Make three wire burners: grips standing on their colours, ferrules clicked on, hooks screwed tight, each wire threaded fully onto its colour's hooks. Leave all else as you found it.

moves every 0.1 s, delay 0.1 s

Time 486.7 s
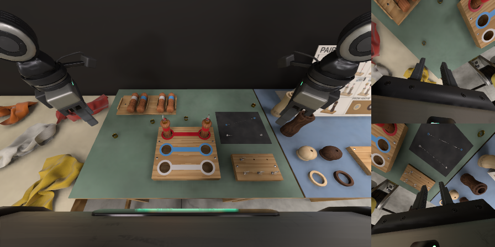C555 R572578308500600500565500576030e625525260 L429579311500600500557500418039e374526264 E500555

L526515532500532500500
L531517537500538500500
L533518539500540500500
L534518540501541500500e532504541
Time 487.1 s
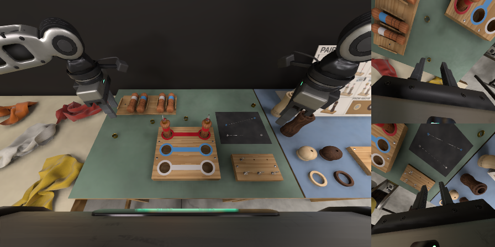C555 R572578308500600500565500576030e625525260 L441586326500600499508499400039e384527282 E500555

L533518540501541500500e535503538
L533518540501541500500e537506535
L533519540500541500500e540508532
L533518541500541500500
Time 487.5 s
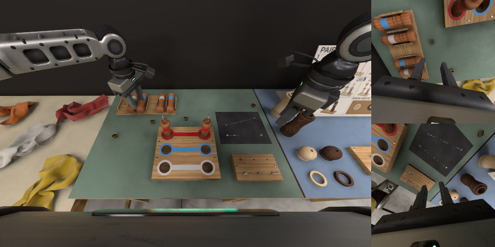C555 R572578308500600500565500576030e625525260 L455594343500600499449499414039e401529298 E500555

L534518541501541499500
L534518540501542499500
L533518539501541500500
L530517538501538500500
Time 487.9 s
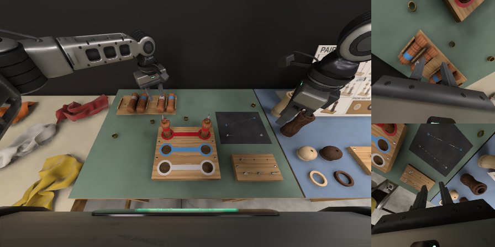C555 R572577308500600500565500576030e625525260 L470602360500600499409499459039e422535308 E500555

L528515535501534500500
L522512527501527500500
L515508519501519500500
L507504511501511500500
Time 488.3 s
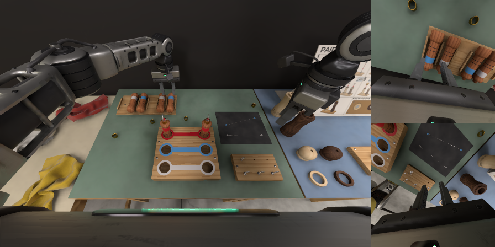C555 R572578308500600500565500576030e625525260 L479607371499600499400499498039e444540310 E500555

hold
hold
hold
L500500501
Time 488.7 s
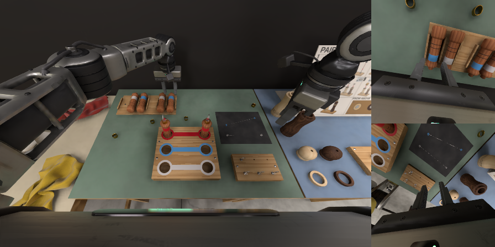C555 R572577308500600500565500576030e625525260 L480607373500600500400500502039e446540310 E500555

hold
hold
hold
L500508499500499499500
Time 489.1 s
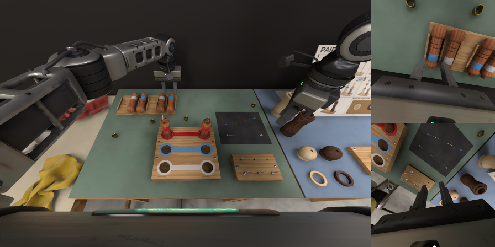C555 R572578308500600500565500576030e625525260 L480607373500600500400500502039e447540310 E500555

L500516500
L500522500500498500500
L500522500
L500519499
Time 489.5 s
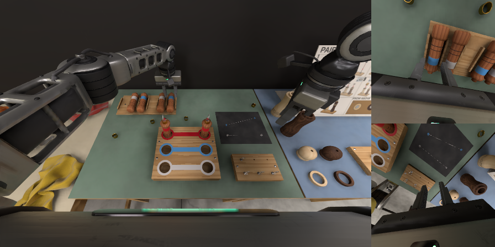C555 R572578308500600500565500576030e625525260 L480615372500600500400500500039e449545309 E500555

L500513500
hold
hold
L499500501
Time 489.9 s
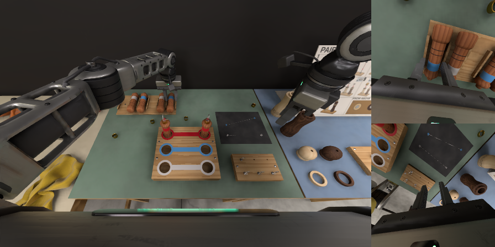C555 R572578308500600500565500576030e625525260 L480619372500600500400500500039e451547308 E500555

L499500501500500500461
hold
hold
hold
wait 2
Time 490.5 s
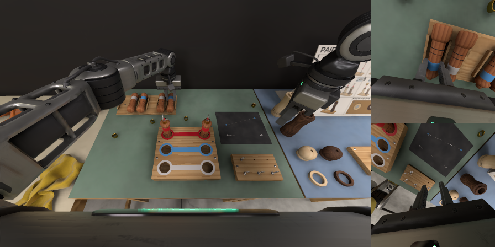C555 R572578308500600500565500576030e625525260 L480619373500600500400500500027e452547308 E500555

L500494500
L500487500
L498475501503502502500e479482505
L497467501507505505500e471475506
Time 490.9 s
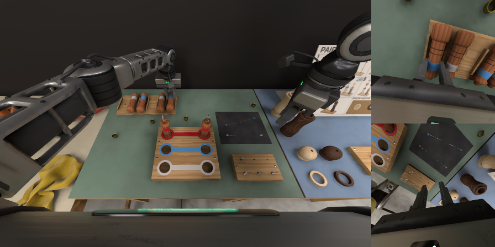C555 R572578308500600500565500576030e625525260 L480613373499600502400499501027e447543309 E500555

L497464500512509507500
L499466498516512507500
L502466497519514507500
L512465494523517504500
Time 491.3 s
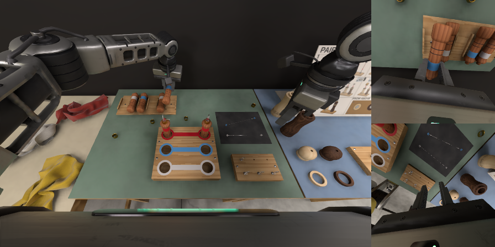C555 R572578308500600500565500576030e625525260 L479598373491596526402486515027e432532310 E500555

L522463490526521501500
L530464482526522496500
L536466475524521492500e476484492
L539469468520520488500
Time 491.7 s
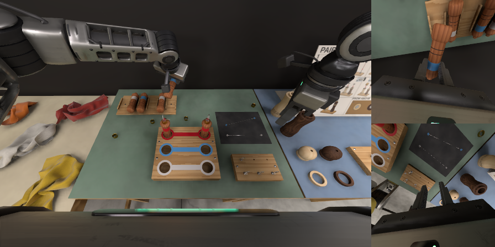C555 R572578308500600500565500576030e625525260 L491583366508579561409480537027e421523307 E500555

L539471464518520486500
L536472461516518485500
L534474458514517485500
L531475455513517484500
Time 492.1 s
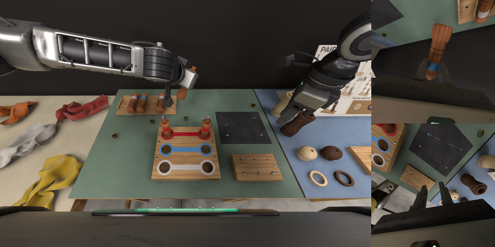C555 R572577308500600500565500576030e625525260 L506571349541558571419487557027e413524304 E500555

L527476452512516484500
L522478450511515483500
L519480449511515483500
L515488447510515483500
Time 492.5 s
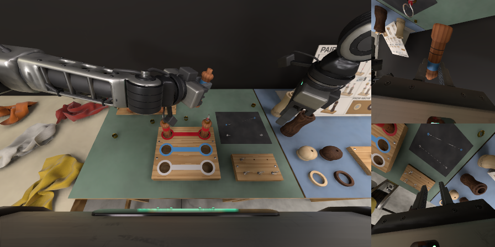C555 R572577308500600500565500576030e625525260 L515562330565536567430494571027e409531303 E500555

L511495447510514483500
L507507450509513484500
L503518455507511486500
L501531467505508489500
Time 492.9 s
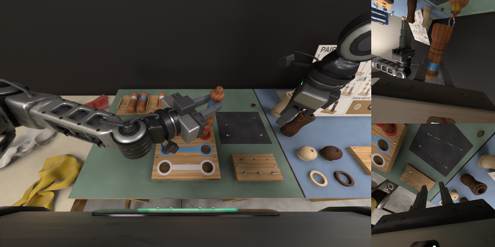C555 R572577308500600500565500576030e625525260 L519562309583510555444499583027e404549297 E500555

L500541479504505493500
L500548490503503497500e496531475
L500549496e500523481
L500541499
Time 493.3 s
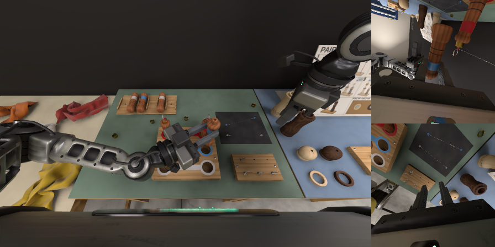C555 R572578308500600500565500576030e625525260 L519583300587500550450500587027e401570283 E500555

L500528499
L500515500
hold
hold
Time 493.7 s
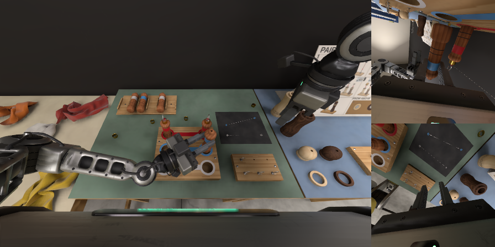C555 R572578308500600500565500576030e625525260 L519591300587500550450500587027e402574280 E500555

hold
hold
L500503500
L500507501
L501512500
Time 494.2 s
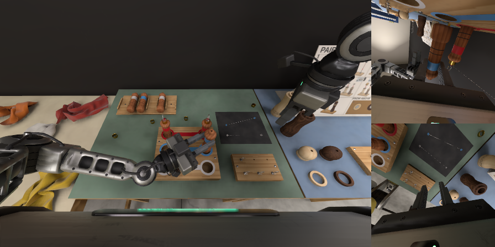C555 R572578308500600500565500576030e625525260 L519592300587500550450500587027e402574279 E500555

L501515500
L500516500
L500515500
L500511500
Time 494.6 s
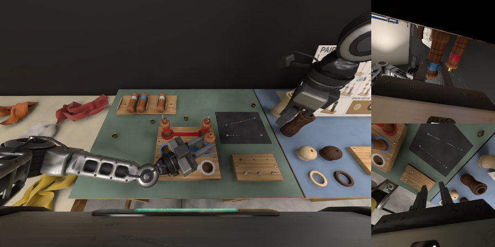C555 R572578308500600500565500576030e625525260 L519598300587500550450500587027e403577278 E500555

L500507500500500500523
hold
L500501500
hold
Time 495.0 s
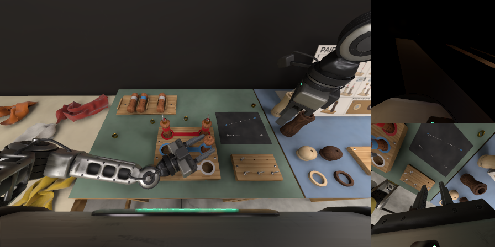C555 R572578308500600500565500576030e625525260 L519601300587500550450500587050e404577277 E500555

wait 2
L500495500
L499489500
L498478501500499501500e495490507
L498468503499499502489e494485511
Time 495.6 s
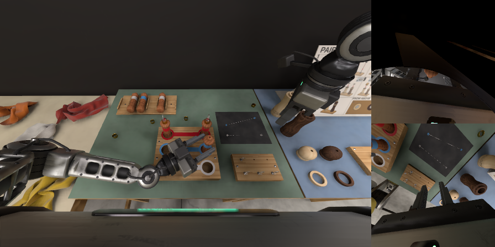C555 R572578308500600500565500576030e625525260 L519598300587500550450500587050e402575279 E500555

L496462510498497504500e493478515
L492462519497495507500e495469521
L488467530495492512500
L484476539494489517500
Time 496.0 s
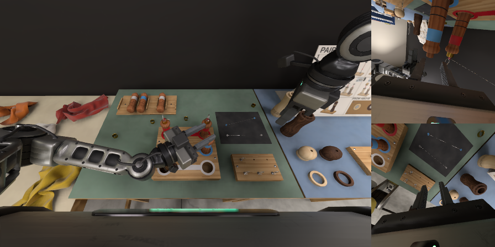C555 R572578308500600500565500576030e625525260 L517582306583509555445499584039e400563288 E500555

L478486544493487519500
L473493545491487520500
L468500544491486520500
L464507543491485520500
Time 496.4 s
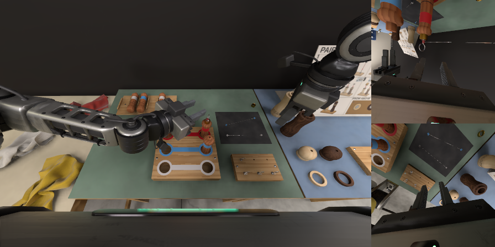C555 R572578308500600500565500576030e625525260 L507576325566536566432489573039e400541296 E500555

L461512540490485519500
L458513538490486518500
L455515535490486518500
L454515532490485517500
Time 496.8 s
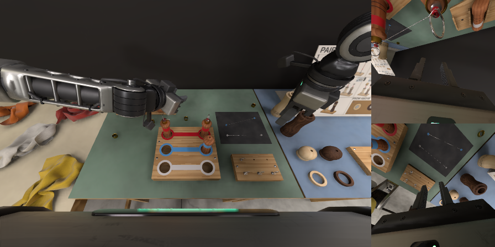C555 R572578308500600500565500576030e625525260 L489581342537560571423478560039e399528297 E500555

L453515529489485517500
L451515527488484516500
L450515524487484514500
L449515522486483513500
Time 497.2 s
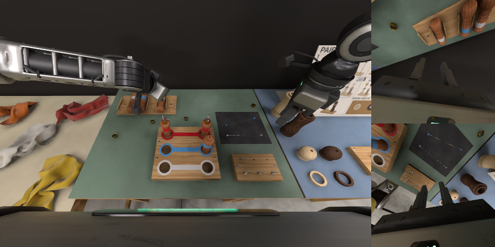C555 R572578308500600500565500576030e625525260 L469587355505577564417467546039e401523297 E500555

L449517519483481511500
L451518517481479509500
L456522516479477503500
L465524515477476497500
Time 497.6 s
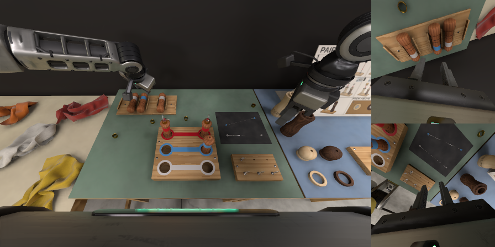C555 R572578308500600500565500576030e625525260 L447594363478589539411465530039e406524301 E500555

L480524516479478489500
L495523517483480483500
L503519515488484482500
L507514513493490485500
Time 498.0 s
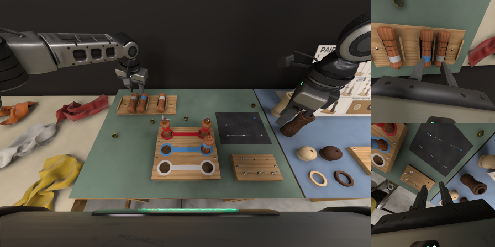C555 R572578308500600500565500576030e625525260 L441605370489599505401488508039e416534305 E500555

L506507508497495491500
hold
L500500501
hold
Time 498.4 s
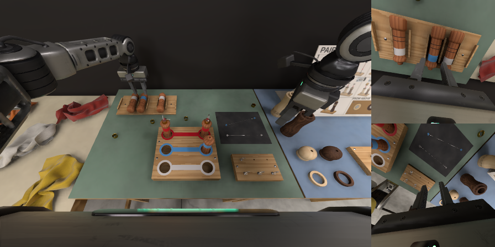C555 R572578308500600500565500576030e625525260 L443607372500600500400500502039e419537306 E500555

L499500501500499500500
hold
hold
hold
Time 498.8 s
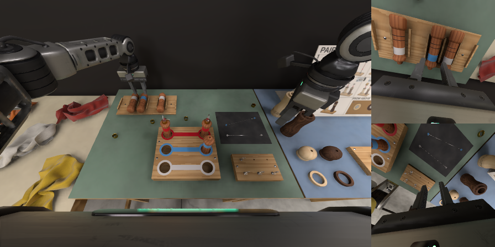C555 R572578308500600500565500576030e625525260 L443607373500600500400500501039e419537306 E500555

L500507500
L501515500500499500500
L501522500500498500500
L501523501e508509500
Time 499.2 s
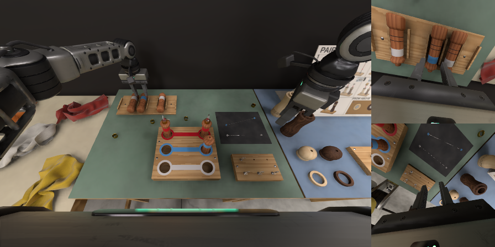C555 R572578308500600500565500576030e625525260 L443612373500600500400500500039e420539307 E500555

L500519501
L500512500
L500506499
L500502500
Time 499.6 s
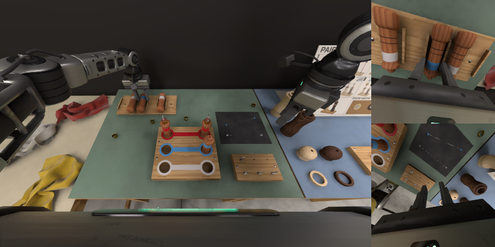C555 R572577308500600500565500576030e625525260 L443619372500600500400500500039e423542307 E500555

hold
L500500500501500500461
hold
L500499501500500500500
hold
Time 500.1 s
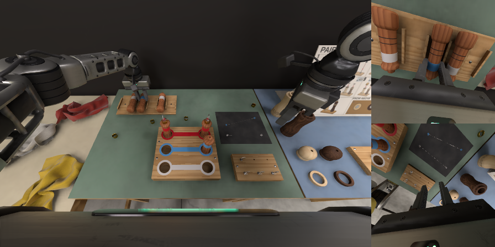C555 R572577308500600500565500576030e625525260 L443619372500600501400500499027e422542307 E500555

L501500500
hold
hold
hold
L500494500
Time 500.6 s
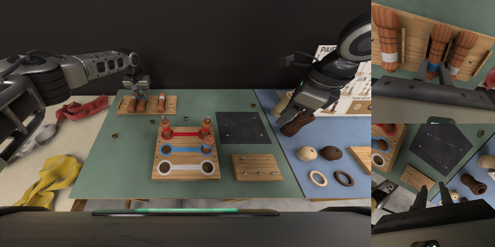C555 R572577308500600500565500576030e625525260 L443619373500600500400500499027e423542307 E500555

L500487499
L501478496
L503473491500500499500
L508472481501501498500
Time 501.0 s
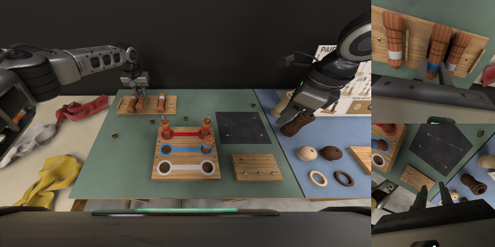C555 R572577308500600500565500576030e625525260 L444611371500600501400500500027e417537306 E500555

L513474470503502497500e465479487
L517476461505505496500e460479480
L520478457508507493500e459485476
L522479456511509491500e460490472
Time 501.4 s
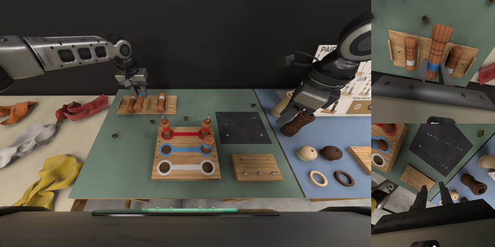C555 R572577308500600500565500576030e625525260 L451600356507599509400506506027e401529298 E500555

L523478456514511488500e460493467
L524477457518514485500e462497463
L525477458521517483500
L526477457524520481500
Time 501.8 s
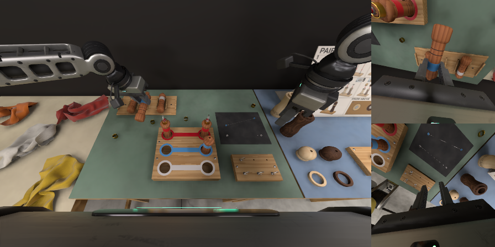C555 R572578308500600500565500576030e625525260 L459592340526593528405519525027e388528287 E500555

L527475457527522478500
L527475457529524476500
L526478458531526476500
L523490462530524477500
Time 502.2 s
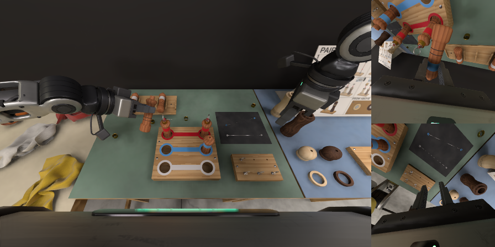C555 R572578308500600500565500576030e625525260 L472580319569557545432527569027e373533260 E500555

L519503466527521478500
L516516469525520480500
L515525470525520481500e507532507
L513525474522517483500e509533512
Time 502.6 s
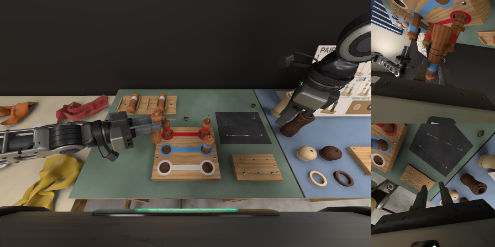C555 R572578308500600500565500576030e625525260 L479586306592516535463511592027e372543256 E500555

L508519480515512488500e509527509
L504510488508507493500e506516505
Le503507502
L501500500
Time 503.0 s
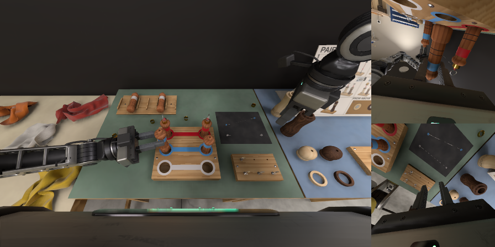C555 R572577308500600500565500576030e625525260 L481591300597500524476500597027e375550258 E500555

hold
L500500500500500500500
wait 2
L500503500
L500507500
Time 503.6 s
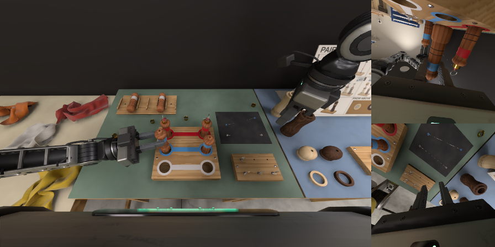C555 R572577308500600500565500576030e625525260 L481591300597500524476500597027e375551258 E500555

L500512500e503510498
L500516501e504513497
L501516500e504513498
L500516500e504510500
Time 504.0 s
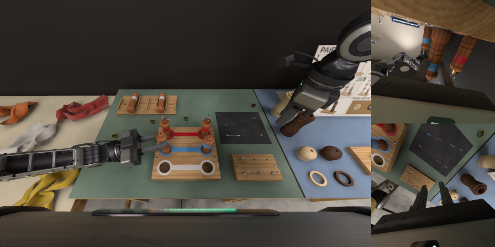C555 R572578308500600500565500576030e625525260 L481597300597499524476500597027e377556258 E500555

L500511500e503508499
L500507500500500501523e502506498
L500504500
L500501500500500500500
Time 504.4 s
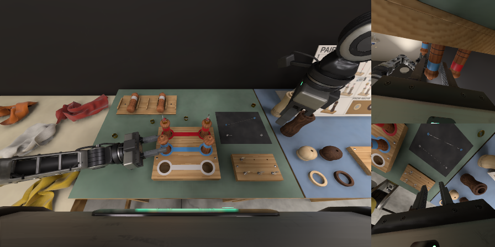C555 R572577308500600500565500576030e625525260 L481601300597500524476500597050e378558257 E500555

L500500500
hold
hold
R502504506500505500512 L500495500
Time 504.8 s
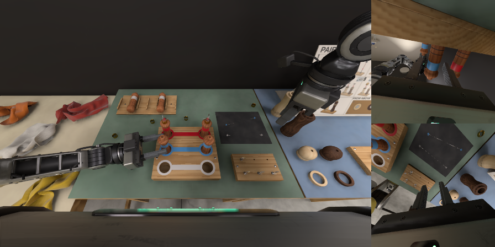C555 R572577308500600500565500576030e625525260 L481601300597500524476500597050e378558257 E500555

R504508513500511500500 L499488500
R507514523500519500500 L498476501
R509519531500526500500 L498466503498499501500
R511523537500531500500 L496459510493496501500
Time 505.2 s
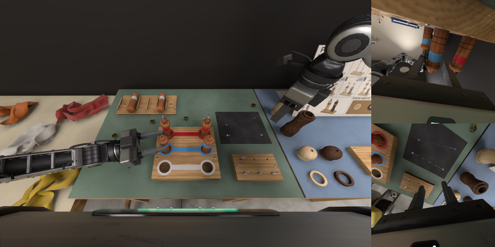C555 R574583317500600500582500557042e623526264 L481591301597501525475501597050e375553255 E500555

R512524540500534500500 L494457518486493502500
R513525542501535500500 L491464528477488502500
R513525541501534500500 L488475535472484502500
R510520534501528500500e487503521 L488487532473485501500e499489500
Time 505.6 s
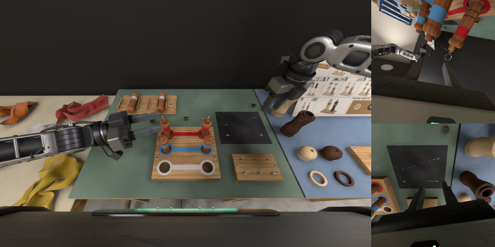C555 R580594335500600499599500510042e618529274 L477576312591514538459528587050e371542253 E500555

R507515526501522500500e489501517 L488495526477486500500e498485504
R506512522501518500500 L488499521479487500500e500484507
R507514523500519500500 L488500522479486500500
R509517529500524500500 L484501524475482498500
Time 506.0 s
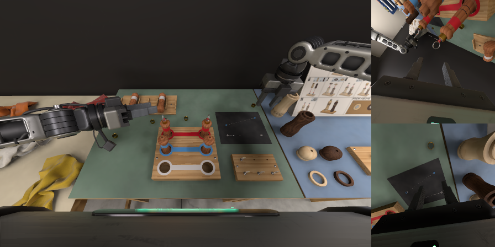C555 R583600345500600499598500479042e613531282 L472575322582529549444553564050e371536255 E500555

R510520534501528500500 L480502526470478497500e501483508
R511522535501529499500 L477502524467475496500
R510521535501529499500 L475503520465473495500
R508516529501524500500 L473502516465470494500
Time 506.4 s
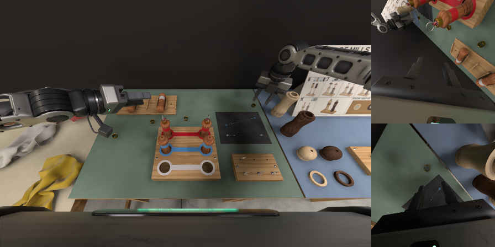C555 R587609360500600500581500441042e603536292 L463577332565550557434575510050e372530258 E500555

R506511520501516500500 L473502511466469494500
R503506510500508500500 L473502504468468494500
L473502499469466494500
R500500500 L473502494470465495500
